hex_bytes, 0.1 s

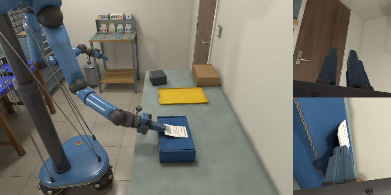R 59 643 696, 94 34 0, 34 -94 0, 0. L -377 613 1567, 65 57 50, -61 0 79, 20. Base. Camera 745, -2 55 83, 100 3 0

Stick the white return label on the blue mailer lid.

7FF7D4806800800800FFC800800800800800800C94800800800
